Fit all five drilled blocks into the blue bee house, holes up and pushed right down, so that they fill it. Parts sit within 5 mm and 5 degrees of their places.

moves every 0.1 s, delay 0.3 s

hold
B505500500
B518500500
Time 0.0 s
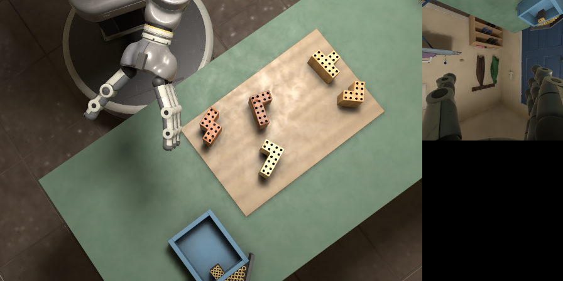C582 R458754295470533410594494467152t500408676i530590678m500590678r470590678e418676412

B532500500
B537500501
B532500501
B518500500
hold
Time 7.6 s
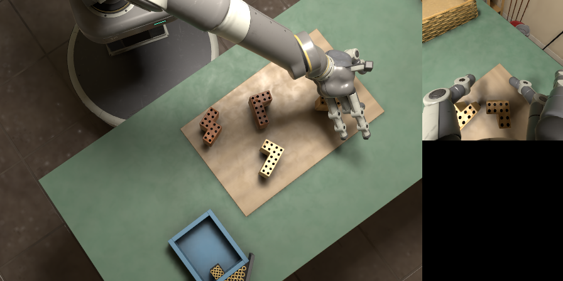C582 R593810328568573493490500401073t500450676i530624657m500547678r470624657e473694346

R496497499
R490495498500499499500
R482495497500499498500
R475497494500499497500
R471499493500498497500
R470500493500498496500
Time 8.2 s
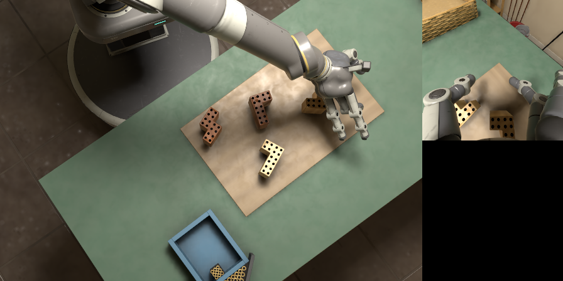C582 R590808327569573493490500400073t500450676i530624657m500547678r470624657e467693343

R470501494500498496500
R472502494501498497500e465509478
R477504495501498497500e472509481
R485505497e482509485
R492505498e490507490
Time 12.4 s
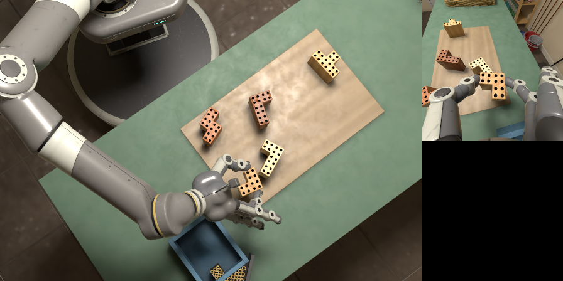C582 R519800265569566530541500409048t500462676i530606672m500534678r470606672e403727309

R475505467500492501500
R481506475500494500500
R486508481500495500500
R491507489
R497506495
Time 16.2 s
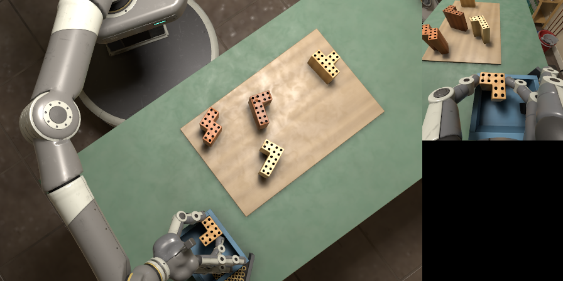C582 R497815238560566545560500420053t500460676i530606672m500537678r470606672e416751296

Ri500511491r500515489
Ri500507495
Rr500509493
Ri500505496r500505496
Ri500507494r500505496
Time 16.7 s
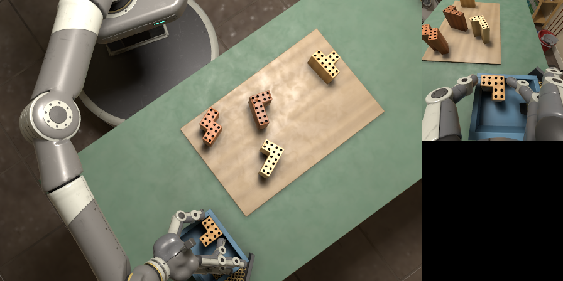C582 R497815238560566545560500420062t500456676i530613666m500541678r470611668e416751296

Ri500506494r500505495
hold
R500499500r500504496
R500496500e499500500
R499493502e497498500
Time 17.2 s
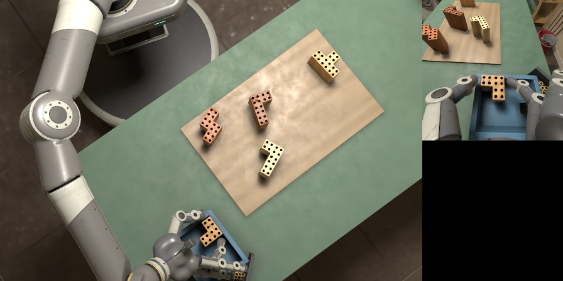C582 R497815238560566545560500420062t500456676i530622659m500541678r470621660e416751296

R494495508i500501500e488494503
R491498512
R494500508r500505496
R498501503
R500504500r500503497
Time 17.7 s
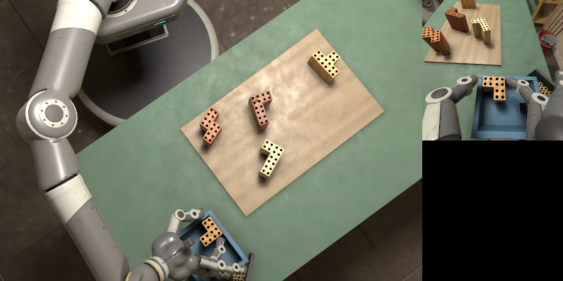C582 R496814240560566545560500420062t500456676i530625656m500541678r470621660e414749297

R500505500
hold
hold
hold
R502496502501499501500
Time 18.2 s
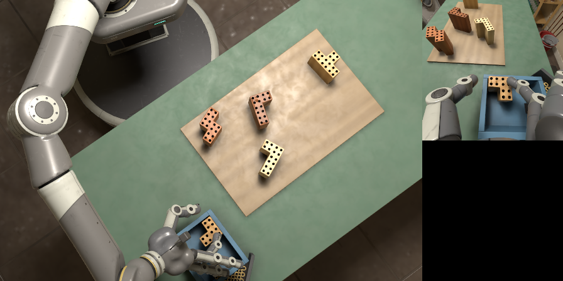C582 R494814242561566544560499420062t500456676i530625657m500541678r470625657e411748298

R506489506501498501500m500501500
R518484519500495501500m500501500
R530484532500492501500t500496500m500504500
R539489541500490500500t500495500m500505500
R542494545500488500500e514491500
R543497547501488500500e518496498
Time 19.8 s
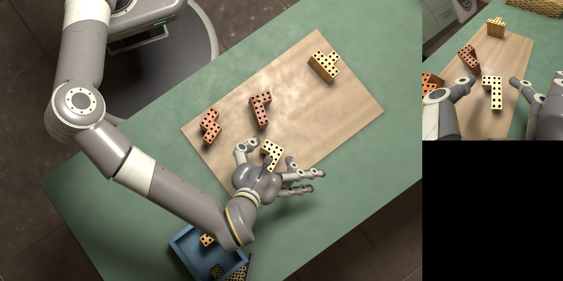C582 R537809287537566565587500450072t500452676i530625657m500547678r470625656e433740298

hold
hold
R500505500t500502500m500497500r500499501
R500512500t500506500i500498502m500491499r500496504
R500517500t500502500i500499500m500496500r500499501
R500518500t500508499i500498502m500490499r500497503
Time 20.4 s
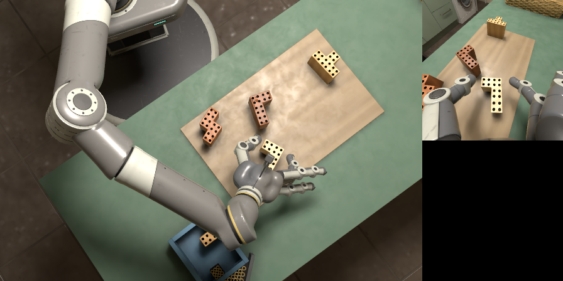C582 R537810287537566565587500450072t500452676i530625657m500547678r470625656e433740297

R500515500t500506500i500502498m500495500r500501499
R500510500t500512501m500490501e499509497
R500505500t500505500i500502498m500492499r500502498
Rt500513497i500499501m500478494r500499501
Rt500523492i500495504m500464486r500495504
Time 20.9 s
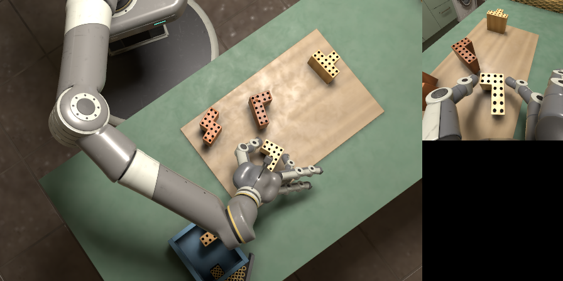C582 R537819287537566565587500450054t500459675i530622660m500536677r470622660e433745296

Rt500525492i500492506m500463485r500492506
Rt500528491i500492506m500460484r500491507
Ri500492506r500492506
R500499499i500492505r500492505
R500495499i500493504r500496503
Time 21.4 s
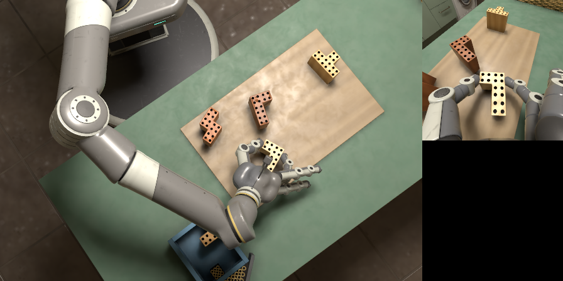C582 R537819288537566565587500450048t500462675i530616664m500534677r470617664e433745296

R499488499i500495503r500496502
R497477498500505500500t500527492i500494503r500496502
R493469495500511500500i500494503r500498501
R488469490500518499500r500496502
R485474486500524499500i500495502r500495502
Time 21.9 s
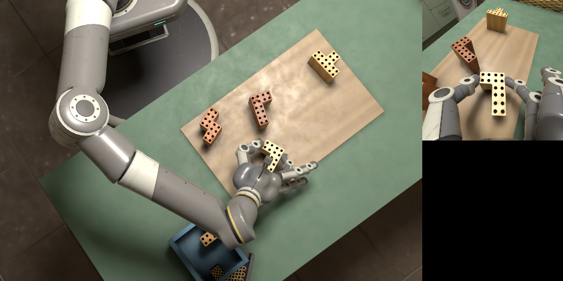C582 R537816287538566565586500449048t500462675i530605672m500534677r470606671e431742297

R483481485500528500500
R483485486500529500500i500496502r500496502
R483489486500529499500r500495502e458476526
R483491485500530499500e464477527
R483493485501530500500
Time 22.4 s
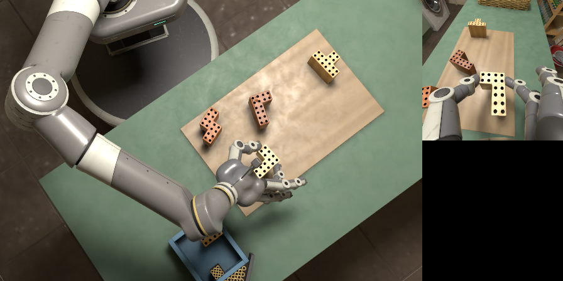C582 R531803281558567547563500422048t500462675i530597675m500534677r470600674e414730304

R485494486500529500500
R485496486500529499500
R484496486500529499500
R485497486500528500500
R487498486499528501500
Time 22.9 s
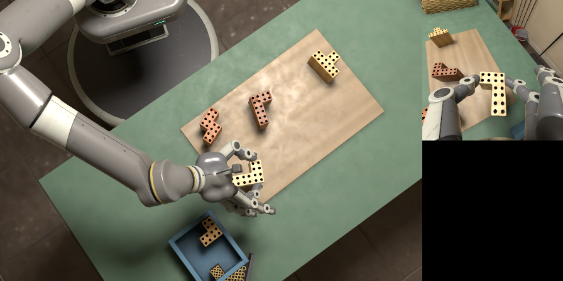C582 R522798271575566504506500400048t500462675i530595676m500534677r470595676e396712324

R487499486499528500500
R487499487500528500500
R487499486500527500500
R489499487499526501500
R490499487499525501500
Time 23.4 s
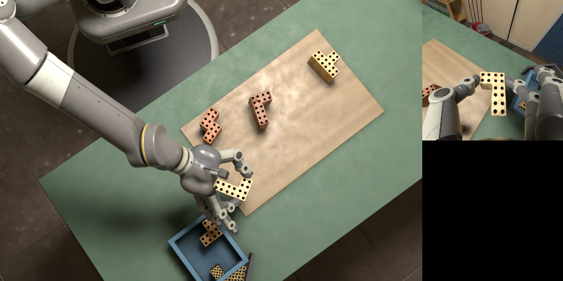C582 R513797263567566465453501412048t500462675i530595676m500534677r470595676e405695339

R491499488500523501500e548481522
R492499489500521501500e541487517
R492498490499519501500e534492513
R493498491499517501500e528495509
R495499492500515501500
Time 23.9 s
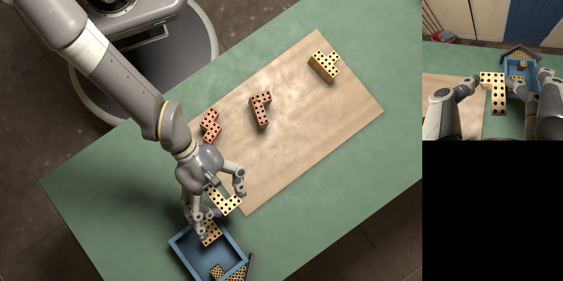C582 R506797255544566439418501442048t500462675i530595676m500534677r470595676e427684349

R496500493500514501500
R496500493500514501500
R495500491500516500500
R494500490500518500500
R493500489500519501500
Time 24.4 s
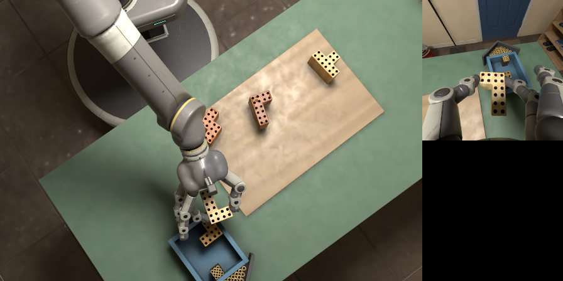C582 R502797250523566429405501470048t500462675i530595676m500534677r470595676e438683351

R493500488500521501500
R492500486500522500500
R492501486500523500500
R491501485500525501500
R491501484500526501500
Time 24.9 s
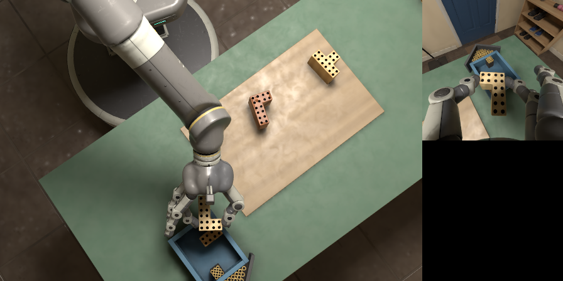C582 R497797244499566425400501502048t500462675i530595676m500534677r470595676e444685347

R490502482500527500500e521523472
R490502482499528500500e522526472
R490502483499526501500
R492503485500522501500
R493503487500518500500
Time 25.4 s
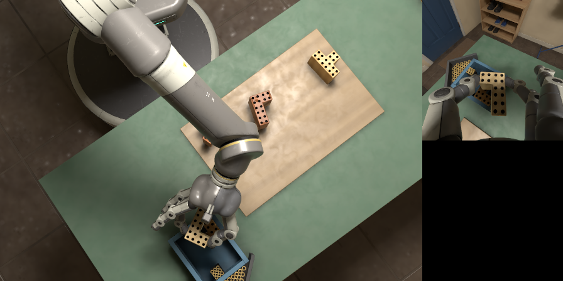C582 R490798236461567436415501553048t500462675i530595676m500534677r470595676e456697331

R494503490500514500500
R496503494499508501500
R499502497499503501500
hold
hold
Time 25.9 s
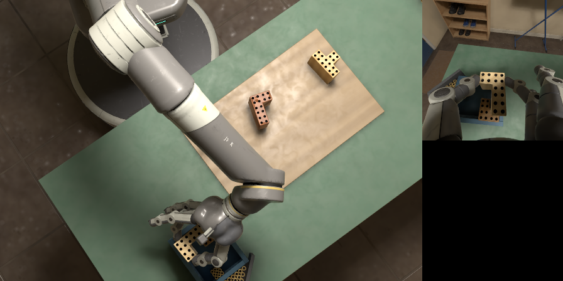C582 R485799229441567454439500579048t500462675i530595676m500534677r470595676e464708323

hold
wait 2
R499500500
R499502500501500499500
R499503500
R499504500
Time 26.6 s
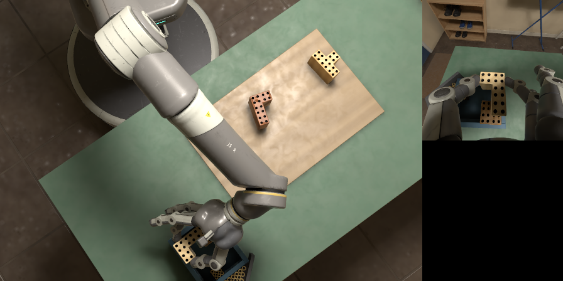C582 R485800229440566455440500580048t500462675i530595676m500534677r470595676e465708322

R500505501
R500505501
R500505500
R500506500
R501506500
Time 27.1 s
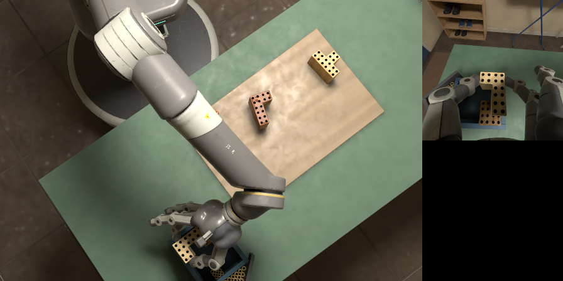C582 R484802229441567455440500580048t500462675i530595676m500534677r470595676e465709322

R501505501
R500505501
R500505500
R500505500
R500505500
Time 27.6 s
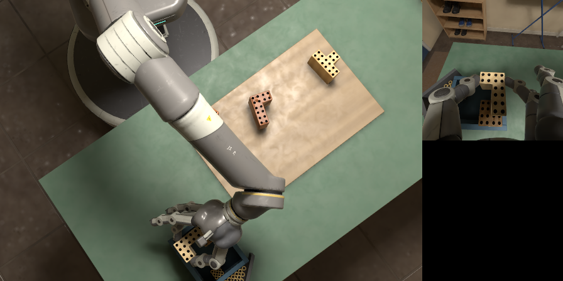C582 R484806229441567455440500580048t500462675i530595676m500534677r470595676e465710321

R500505500
R500505500
R499505500
R499505500
R499505500
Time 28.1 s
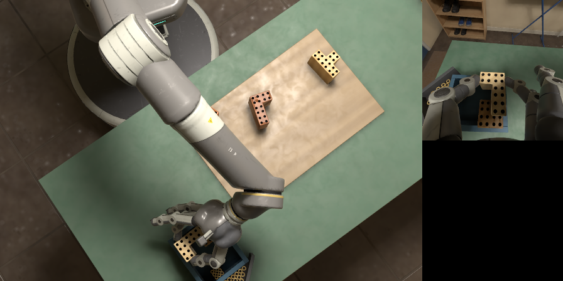C582 R485809229441567455440500580048t500462675i530595676m500534677r470595676e466712320

R499505501
R499505501
R500505500
R500505500
R499505500
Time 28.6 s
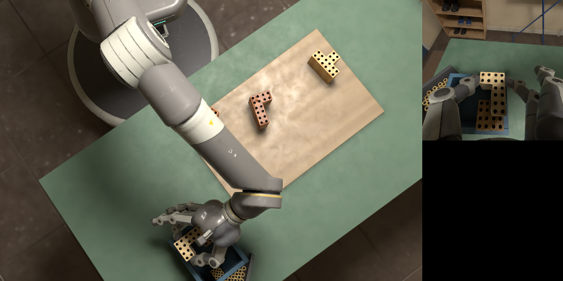C582 R484812229441567455440500580048t500462675i530595676m500534677r470595676e466713319

R499505500
R499505500
R500505501
R500505501
R500506500
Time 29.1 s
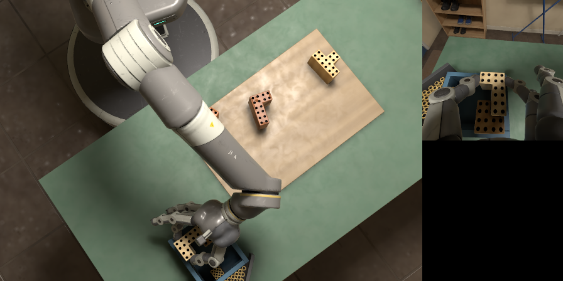C582 R484815229441567455440500580048t500462675i530595676m500534677r470595676e467714319

R500506500
R500505500
R500504500
R500504500t500515496m500477493
Rt500501500m500498500
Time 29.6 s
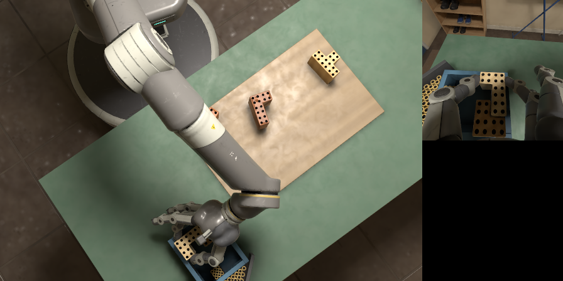C582 R484818229441567455440500580048t500462675i530595676m500534677r470595676e468716317

Rt500499500m500501500
Rt500498500m500502500
Rt500497500m500503500
Rt500495500i500507497m500505500r500507497
Rt500495500i500517491m500506500r500518490
Rt500498500i500517490m500507500r500520488
Ri500514490m500506501r500518488
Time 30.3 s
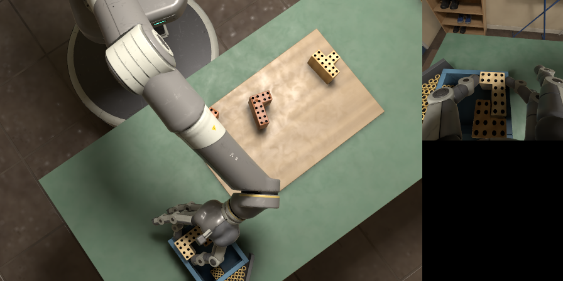C582 R484819229441567455440500580055t500459675i530595676m500537677r470595676e468716317

Ri500512491m500502501r500512491
Ri500511491m500499500r500509493
Ri500508494m500498500
hold
Ri500502498r500501499
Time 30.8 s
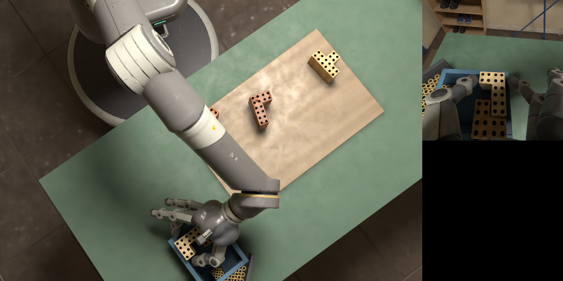C582 R484819229441567455440500580065t500456675i530616664m500544678r470619662e468716317

hold
R500496500
R500489500e495496501
R504482507500498500500
R512479519500493500500
R523481533500488500500
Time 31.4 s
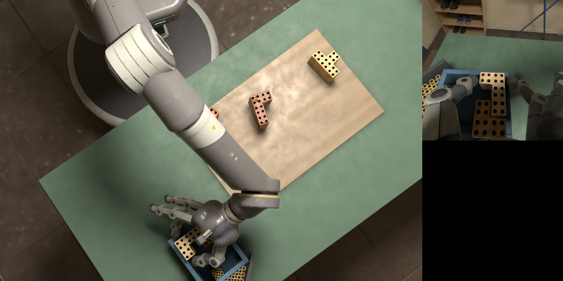C582 R484818229441567455440500580063t500456675i530624657m500542678r470624657e468716317

R531486543499484501500
R534492549499482500500t500495500m500505500
R536495551500482500500
R535496551501482501500e499482524
R536497550501481501500e499484522
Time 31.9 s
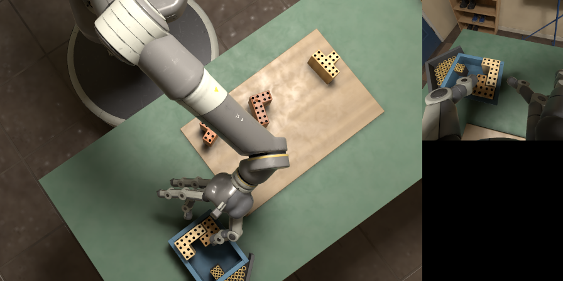C582 R497809247453566441422501563065t500455675i530624657m500543678r470624657e466701331

R535498550500481500500e500485522
R535498551500481500500
R535499550500481500500
R536500550500481500500
R536500550500481500500
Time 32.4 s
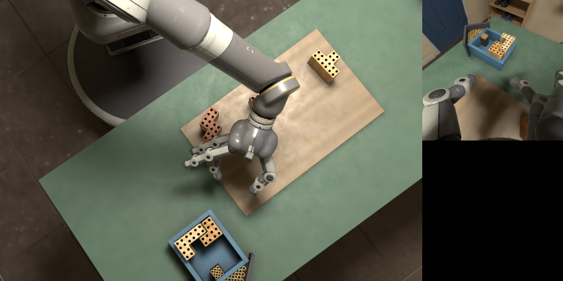C582 R518807275477565428405500530072t500451675i530624657m500547678r470624657e466692344

R535500550500481500500e503495513
R535500549500481500500e503497511
R535500549501481500500e505498511
R536501550501481500500e506498510
R535501550500481499500e508500508
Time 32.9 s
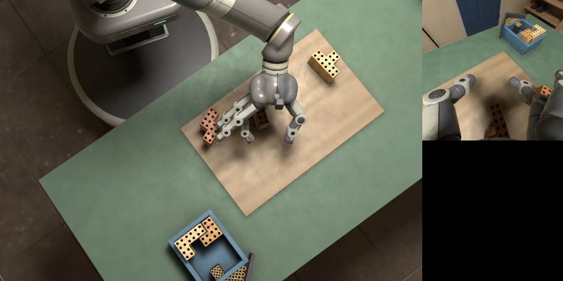C582 R539807302504565424400500494073t500451675i530624657m500547678r470624657e469689353

R535501549500481499500e508502506
R535501549500480500500e509503504
R535501547500481500500e511504503
R534502545500482499500e512505501
R529503540500484499500e511506499
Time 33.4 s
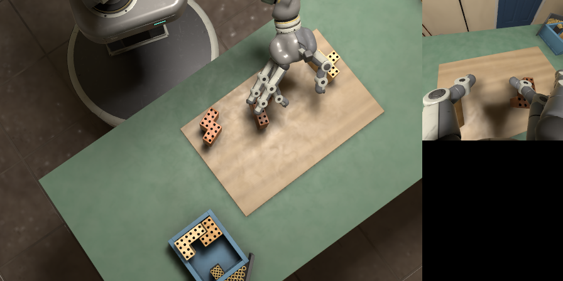C582 R557807327528565429407500462073t500451675i530624657m500547678r470624657e473689357

R523503532501486499500
R516504522501490499500
R509504512500495500500
R504503504500498500500
hold
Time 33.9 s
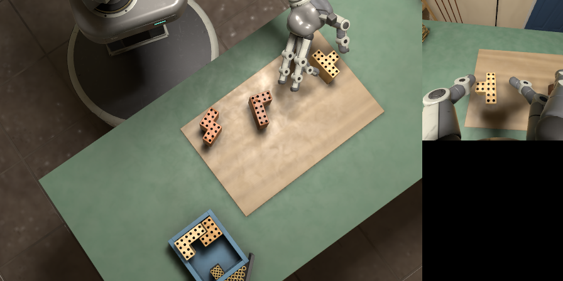C582 R574809349548565441423500437073t500451675i530624657m500547678r470624657e480693357

hold
R499500500
hold
hold
R500506500t500502500m500498500
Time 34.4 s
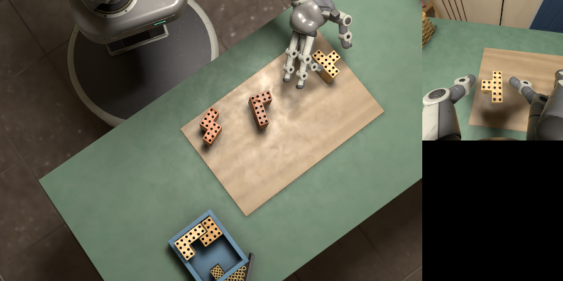C582 R575810351550565442424500435073t500451675i530624657m500547678r470624657e481694357

R500512500t500504500i500499501m500494499r500499501
R500517500t500502500i500501500m500498500r500501500
R500518500t500506500i500498502m500492499r500498502
R500515500t500503500i500499500m500497500r500500499
R500510500t500511500m500490500
Rt500512501m500490501r500503497
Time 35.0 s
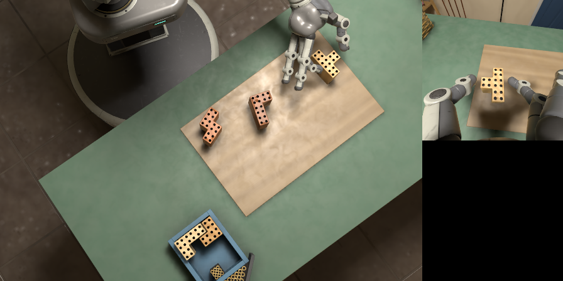C582 R575817351550565442424500435065t500454675i530625657m500543678r470625657e486698355

R499501500t500504500m500495500r500504497
Rt500511497i500502498m500481495r500501499
Rt500520493i500499501m500466487r500497503
Rt500525492i500496503m500462485r500492506
Rt500527491i500495504m500459484r500492506
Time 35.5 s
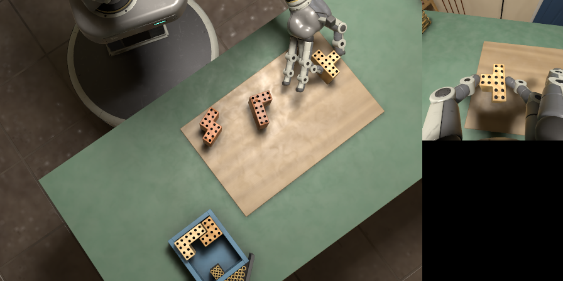C582 R575819351550565442424500435050t500462676i530618662m500535678r470622659e488699355

R500499500i500494504r500492506
R500495500i500494504r500492505
R499488499i500495503r500492505
R495477493i500494504r500492505e479485502
R490468484i500494504r500492505e468478503
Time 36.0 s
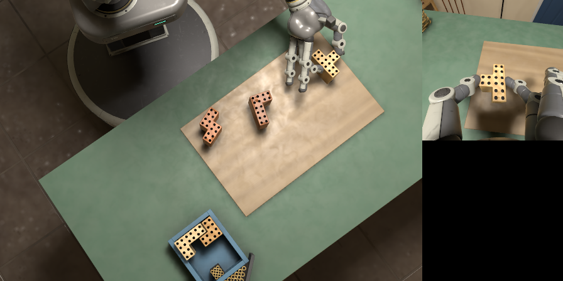C582 R576819351550565442424500435048t500463675i530610669m500534677r470611668e488699355

R483468470i500495503r500493504
R476472459500501500500
R471479452
R470483449i500499500r500498501
R469488447500501500500
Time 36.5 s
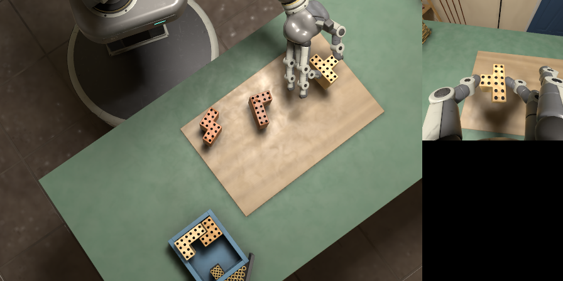C582 R568804339550565442424500435048t500463675i530602673m500534677r470600675e470687358

R469491447i500498501r500498501
R468494446i500496502
R468495446500501500500
R468496446500502500500e482499495
R468498447
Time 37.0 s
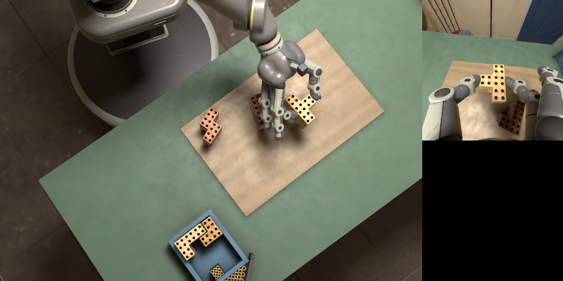C582 R553798313549565442424500436048t500463675i530601674m500534677r470598676e454681363

R468499446499501500500
R468499446499501500500
R468499446500502500500
R468500447
R468500447
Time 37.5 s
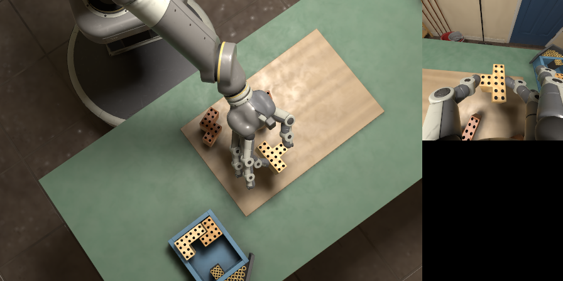C582 R535797283548565441422500437048t500463675i530598675m500534677r470597676e444680360

R468500446499501500500
R468500446
R469500447500501500500
R468501447500502500500
R469501448
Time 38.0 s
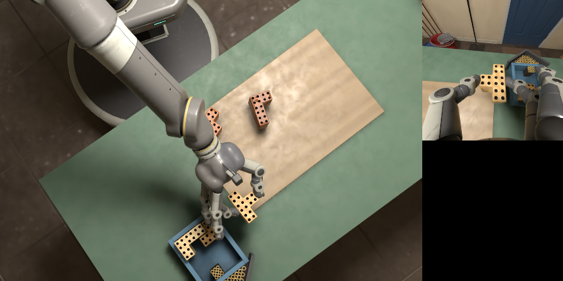C582 R515797251547565440421500438048t500463675i530598675m500534677r470597676e430686344

R472502453
R475502458
R481502467499501500500
R486503476
R492503487
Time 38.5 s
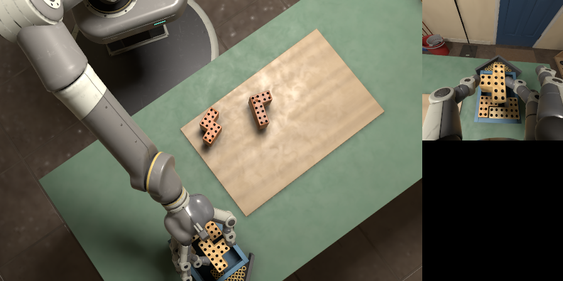C582 R499798224546565440420500439048t500463675i530598675m500534677r470597676e421695331

R496503494
hold
hold
hold
hold
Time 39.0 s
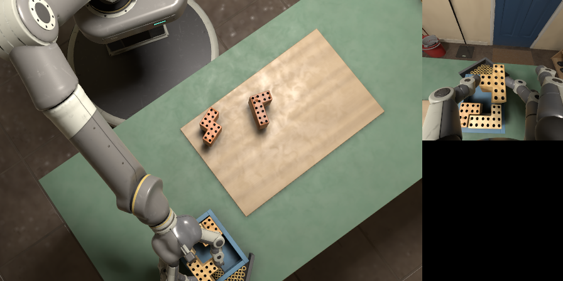C582 R494800216546565439420500440048t500463675i530598675m500534677r470597676e419699327

hold
R499500500
R499501500
R500503500500501500500
R501505501
R500505501
R499505500
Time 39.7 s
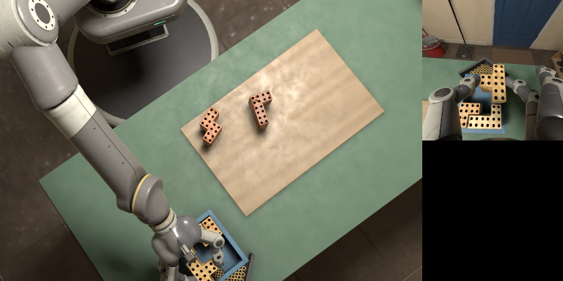C582 R494801216545565438420499441048t500463675i530598675m500534677r470597676e420699327

R499505500
R500505500
R500505501
R500505501
R499505501
